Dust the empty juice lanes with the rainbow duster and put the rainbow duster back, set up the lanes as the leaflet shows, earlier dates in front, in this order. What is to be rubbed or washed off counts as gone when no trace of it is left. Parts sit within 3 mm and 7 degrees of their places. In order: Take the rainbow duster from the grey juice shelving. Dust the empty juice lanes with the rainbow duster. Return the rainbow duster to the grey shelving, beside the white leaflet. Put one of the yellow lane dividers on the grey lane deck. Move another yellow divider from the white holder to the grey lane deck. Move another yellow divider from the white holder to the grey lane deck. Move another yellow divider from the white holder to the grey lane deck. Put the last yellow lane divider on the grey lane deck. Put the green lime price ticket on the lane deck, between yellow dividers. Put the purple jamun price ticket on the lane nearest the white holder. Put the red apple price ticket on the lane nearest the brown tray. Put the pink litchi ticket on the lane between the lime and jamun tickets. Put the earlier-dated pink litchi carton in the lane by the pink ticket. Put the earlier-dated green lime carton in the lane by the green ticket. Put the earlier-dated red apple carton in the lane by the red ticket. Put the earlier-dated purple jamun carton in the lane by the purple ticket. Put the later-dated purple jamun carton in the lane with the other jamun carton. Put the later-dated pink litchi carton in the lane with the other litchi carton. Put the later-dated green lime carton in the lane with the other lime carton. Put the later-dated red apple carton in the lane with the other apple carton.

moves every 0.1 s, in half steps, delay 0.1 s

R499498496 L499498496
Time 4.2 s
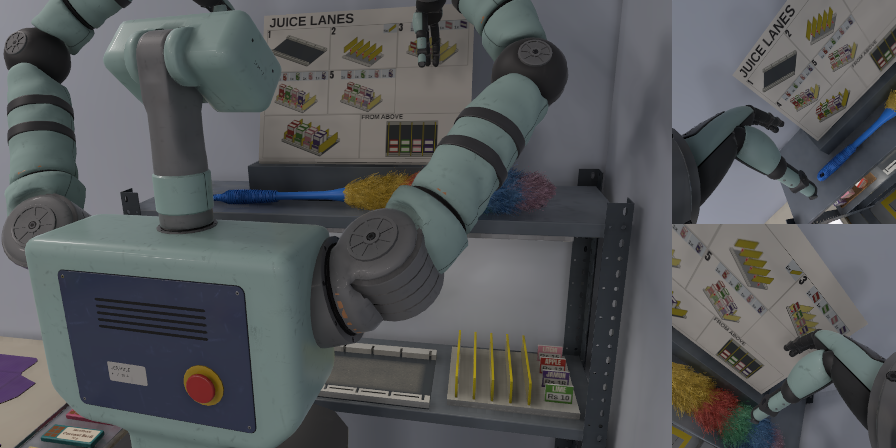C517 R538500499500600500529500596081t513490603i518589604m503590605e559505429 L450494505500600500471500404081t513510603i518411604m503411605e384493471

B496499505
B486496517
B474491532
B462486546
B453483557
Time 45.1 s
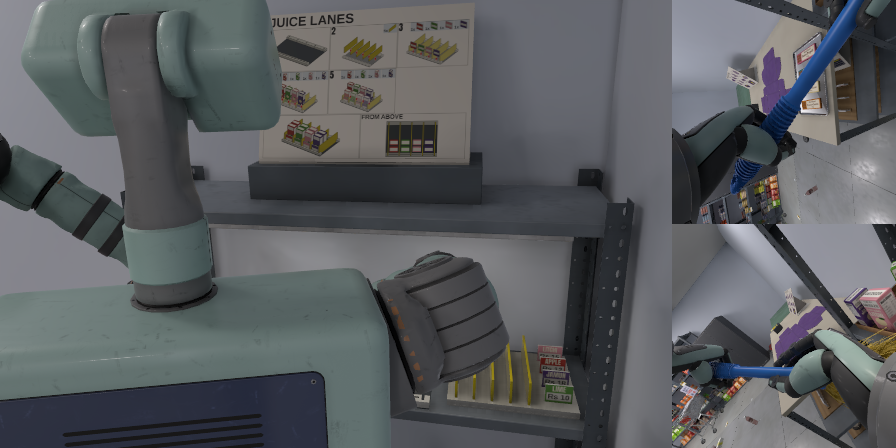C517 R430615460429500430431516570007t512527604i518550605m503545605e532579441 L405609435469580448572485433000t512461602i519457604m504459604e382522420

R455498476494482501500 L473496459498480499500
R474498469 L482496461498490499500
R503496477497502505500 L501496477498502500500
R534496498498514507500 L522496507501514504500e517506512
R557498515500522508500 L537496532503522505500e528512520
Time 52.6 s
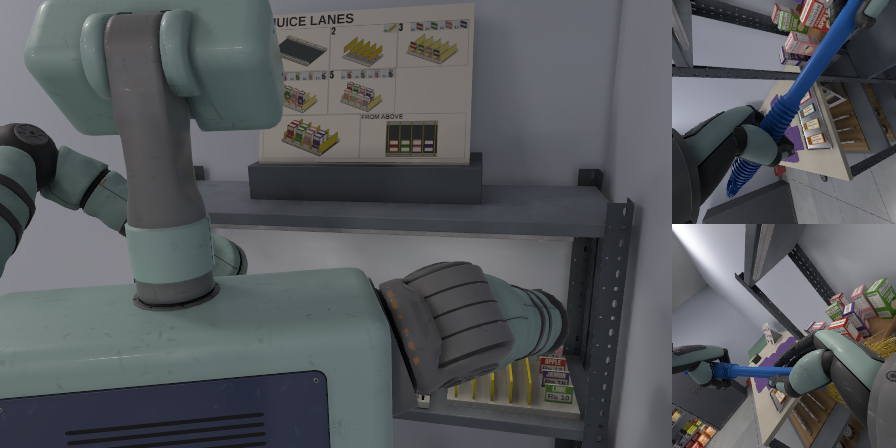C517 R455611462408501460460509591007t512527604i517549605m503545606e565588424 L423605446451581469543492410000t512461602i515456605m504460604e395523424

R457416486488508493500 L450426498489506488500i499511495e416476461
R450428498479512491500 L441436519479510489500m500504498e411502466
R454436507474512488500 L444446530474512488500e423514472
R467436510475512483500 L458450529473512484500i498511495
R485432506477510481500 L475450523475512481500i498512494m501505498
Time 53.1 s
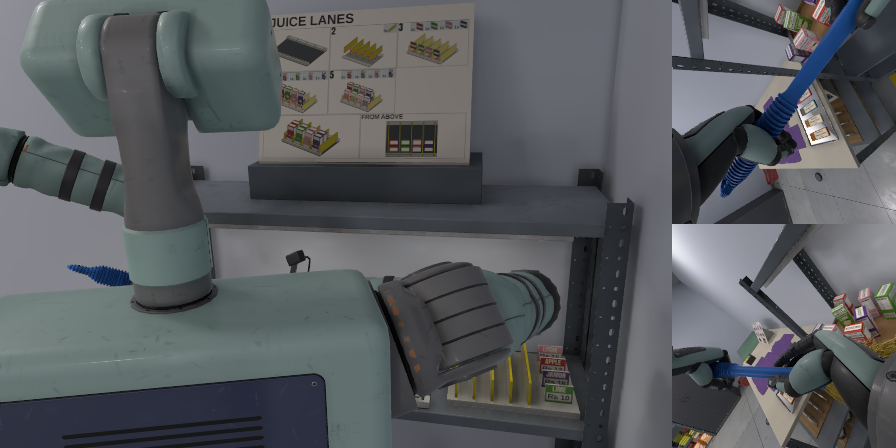C517 R444591460406504467469526592007t512527604i517549605m503545606e562581429 L410587448457582462534475409000t512460602i518457605m503459604e374518414

R500426498478510479500e494390526 L492450516478510479500
R515424494484510475500e501374514 L509450510482510478500
R527424493489512474500e508380498 L520454507488512476500i502514494
R535426493492512475500e513394485 L533460510492512475500i502513494e499502502
R544428493496512476500 L544464512496512476500e511506512
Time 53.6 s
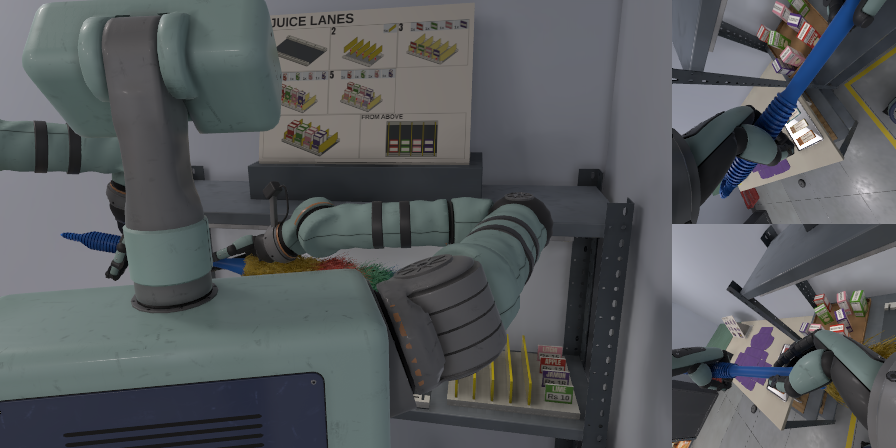C517 R445573461405519476487547587007t513527604i517549605m503545606e561553434 L410574453469581450516453413000t511461603i514456605m504460604e367519410

R553434499502514475500 L556466517501514477500t503486493
R562432507506514476500 L564464527507514478500
R563436522511512479500 L566466541511514479500
R557446538517512484500 L561470557518514483500
R540462536516510490500 L543478549518510489500
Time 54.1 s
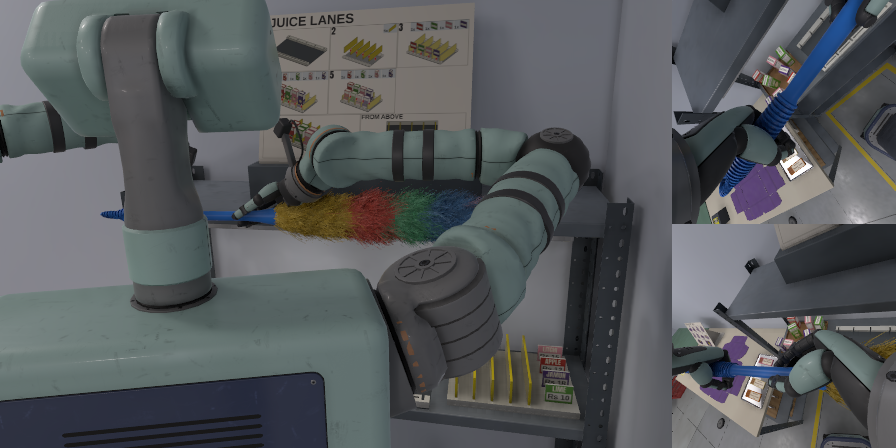C517 R460555464409540489510545589007t513527604i517549605m503545606e568532424 L425565461481587455494453412000t512460602i516456605m504460604e373521415

R516482517 L518490522
hold
R495496497501500498500
R497496495
hold
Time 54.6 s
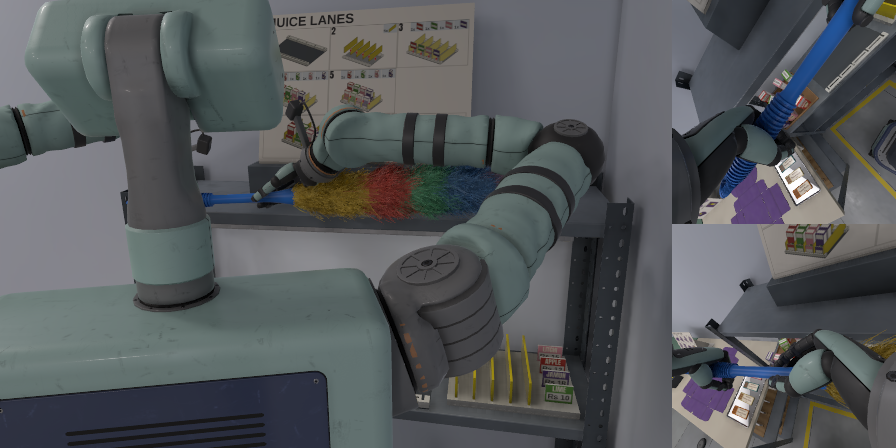C517 R466551469411546496516538591007t513527604i517549605m503545606e570530422 L431562468484591463488461409000t512460602i516456605m504460604e377522418

hold
Lt504486493
R501498498
hold
hold
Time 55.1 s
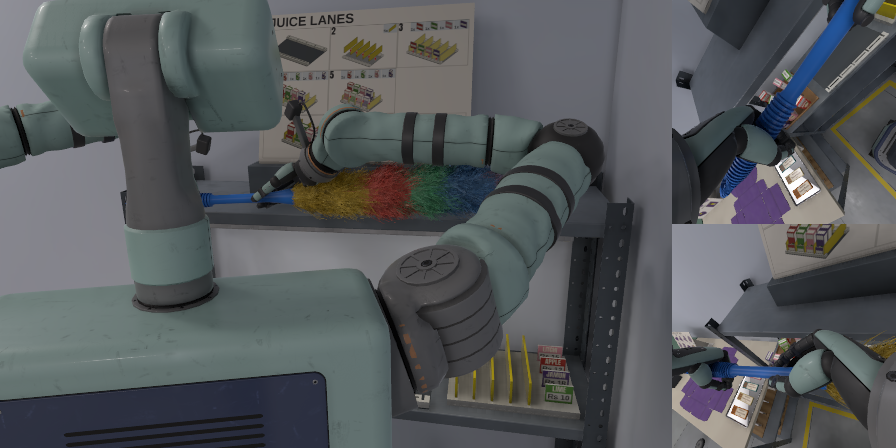C517 R466551469411546496516538591007t513527604i517549605m503545606e570530422 L431562468484591463488461409000t512460602i517456605m504460604e377522418

R508488517508502498500 L508490523507502496500t504487494
R518480539517506496500 L519484553517504494500
R522476556524508496500 L524480574524506496500
R523476567528508495500 L525478586530508497500
R522480573530508497500 L525480593532508496500
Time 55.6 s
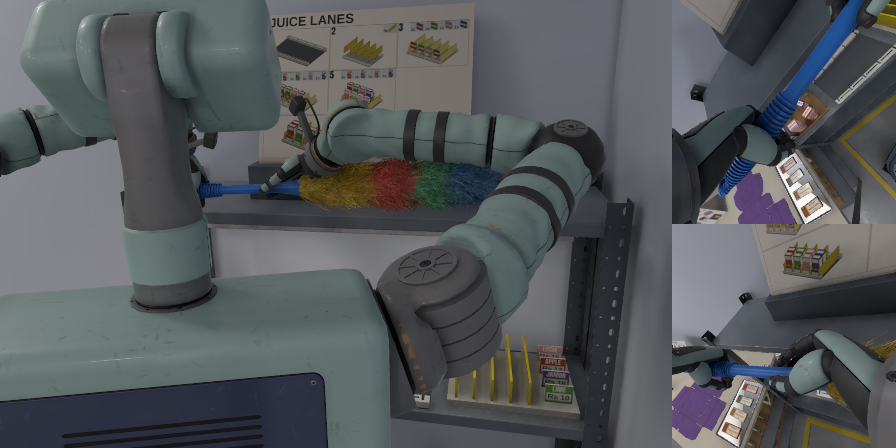C517 R469548477412548505520527594007t513527604i517549605m503545606e570531422 L435560479485595473484471406000t512461602i517456605m504460604e382524421

R518484574531508499500 L521482594532508496500
R516488572533508498500t503518494m500496498 L519484594534508498500
R515496570533508500500 L518488590535506500500
R515508560530506503500 L515496579532506503500
R512518549524506506500 L511504563526506506500
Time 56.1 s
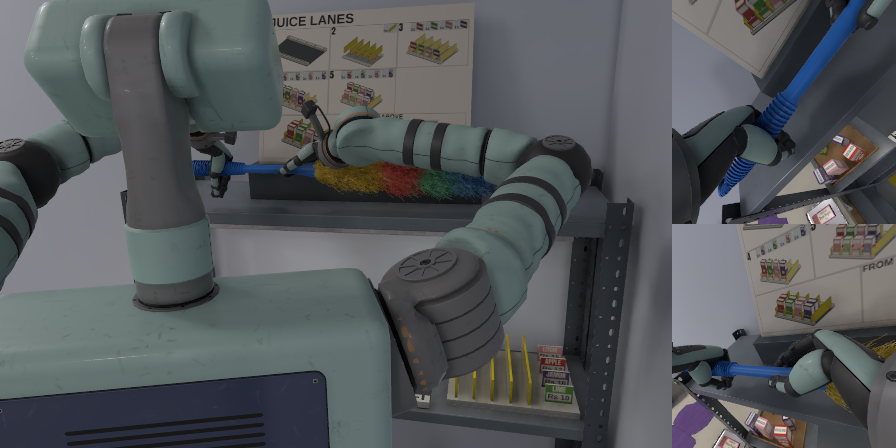C517 R475545499414546524526498596007t512527604i517549604m503544606e568537426 L441556507487599502477499403000t512461602i517456605m504460604e396531427

R508524531516506508500 L508512539520504507500
R503526514510504508500e500538508 L502516518514502507500t503489495i500510496m500503498
R500516502505502505500e499520504 L499508504507502504500t501496499i500503499m500501500
Lt500501500i500499500m500499500
Lt500502500m500499500
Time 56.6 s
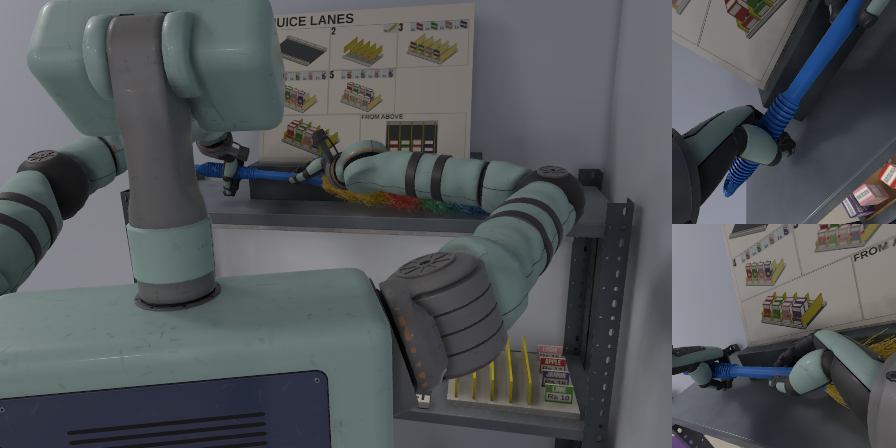C517 R477551508413537533530487594007t512527604i517549604m503544605e568546428 L443559518481597517473511404000t512461602i517456605m504460604e402535429

Lt500502500i499499500m500498500
Lt500503500i499498500m500497500
R498498499 Lt500507501i500495500m500492501
Lt500514502i501489500m500485501
Lt500515502i501489500m500488500
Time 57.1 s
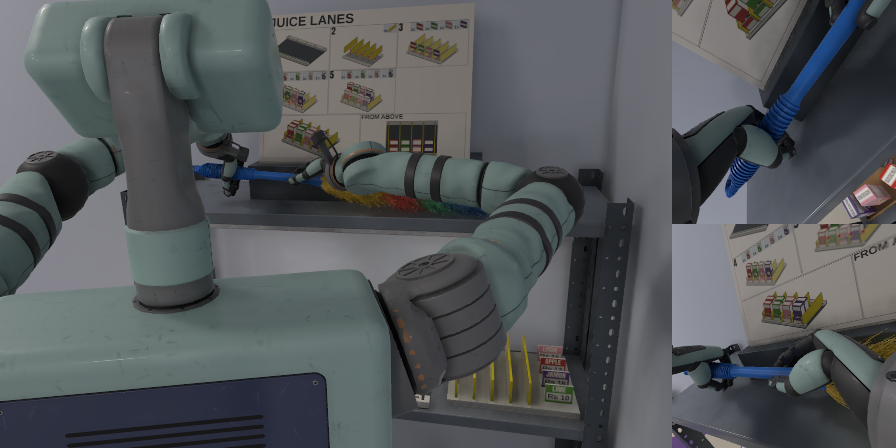C517 R477551507413537533530487594007t512527604i517549604m503544605e568546429 L443559518481597517473512404000t513464603i516452605m504456605e403535429

Lt500512501i501491500m500489500
hold
Lt500504500
hold
hold
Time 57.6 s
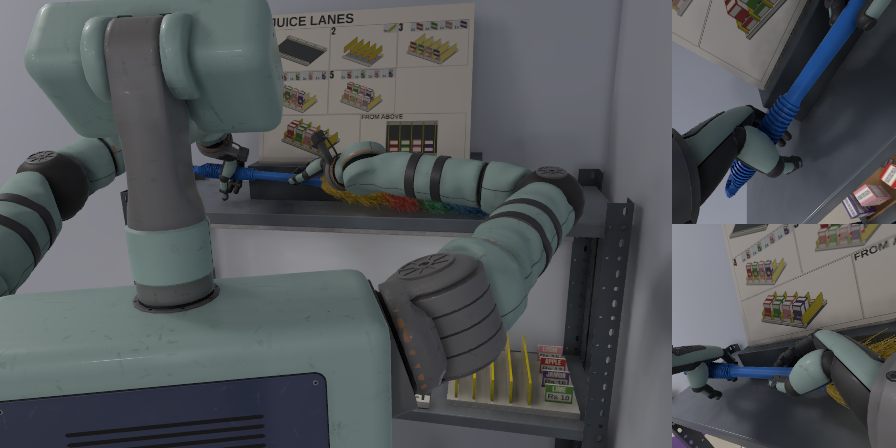C517 R477551507413537533530487594007t512527604i517549604m503544605e568546429 L443559518481597517473512404026t512480604i517441605m504441605e403535429

R499498496 Lt500502500i500498500m500498500
R507504494500500498500 Lt500508500i500493500m500493500
R515512492499500494500 Lt500510500i500490500m500490500
R518516491498500490500t504519493
R518516491498498490500
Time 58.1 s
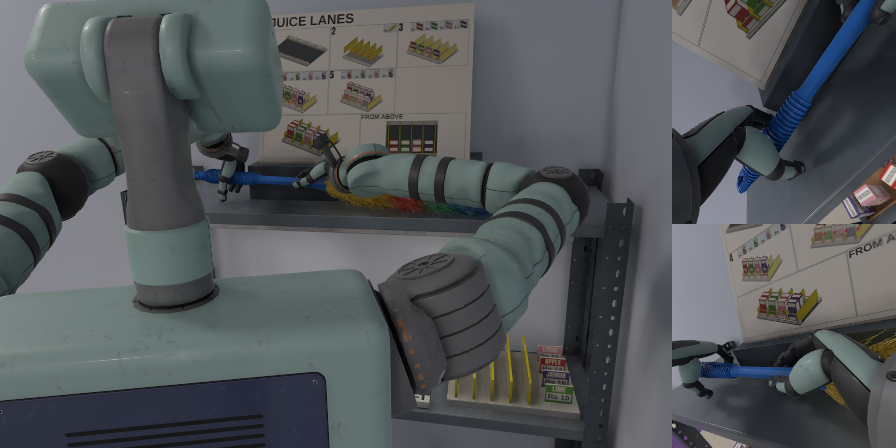C517 R480554507414540533530487595007t512527604i517549604m503544605e569546427 L443559518481597517473512404042t512488604i517433605m504433605e403535429

R518516491498500490500
R518518491498500490500
R517516492498500490500
R514514490498500490500t503515495i500489496m501497498
R508508492t501505499i500496499m500499500
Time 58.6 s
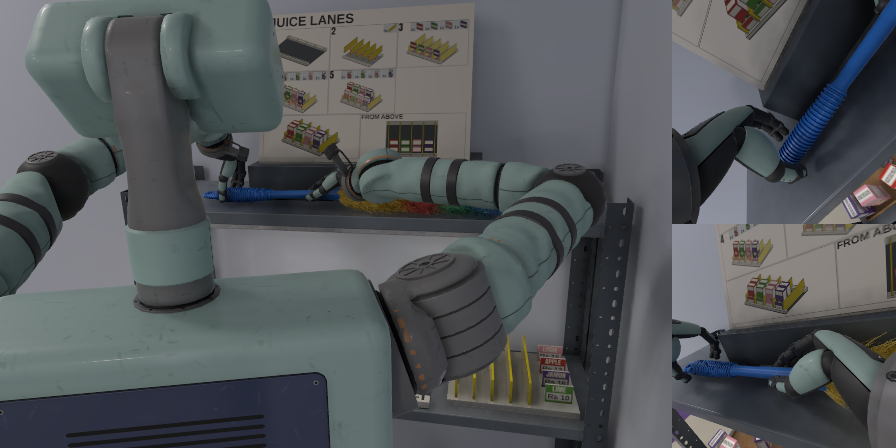C517 R485559505418548531529487595007t512527604i517549604m503544605e573545424 L443559518481597517473512404048t512491604i517430605m504430605e403535429

Rt499499500i499500500m500501500
R500500498t499498500i499501499m500502500
Rt499498500i499501499m500503500
Rt499497500i500502500m500503500
Rt499495500i500506500m500507500
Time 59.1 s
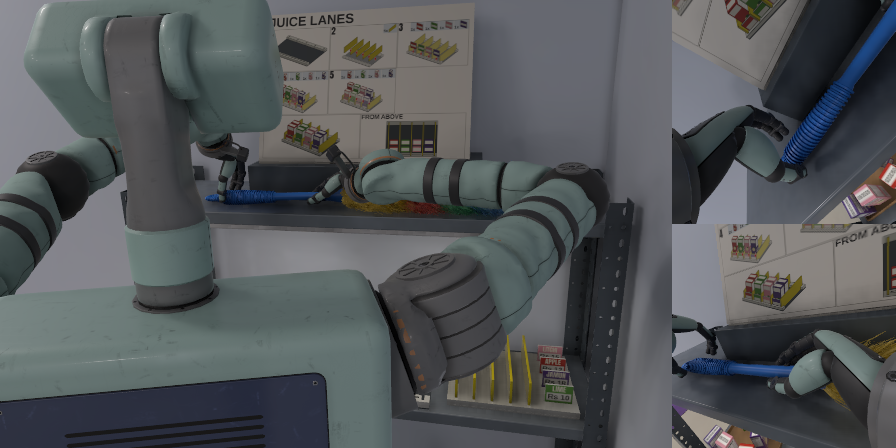C517 R486560505419550531528487595012t513525605i517551604m503546605e574544423 L443559518481597517473512404048t512491604i517430605m504430605e403535429

Rt500493500i500509501m500513500
Rt500496500i500507501
Ri500503501
hold
hold
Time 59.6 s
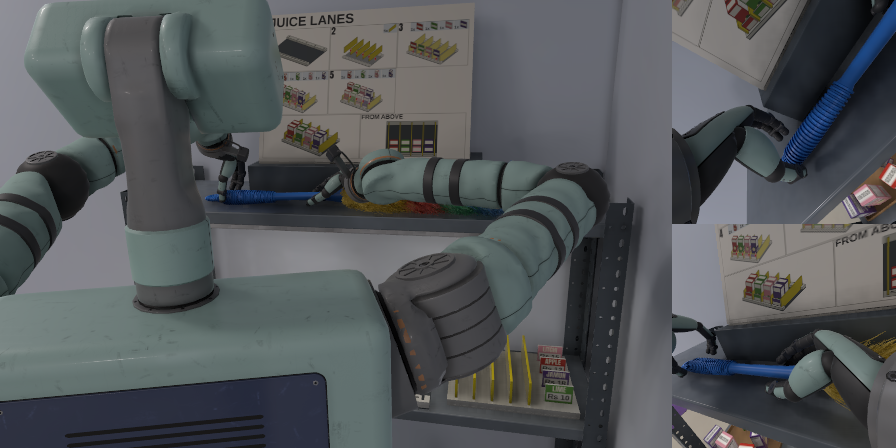C517 R486560505419550531528487595028t512519605i517560606m503559605e574544423 L443559518481597517473512404048t512491604i517430605m504430605e403535429

R497494497 L497496497
R497474497 L497484497
R497454497 L497472497
R499446496 L499468494
R499450496 L497472495
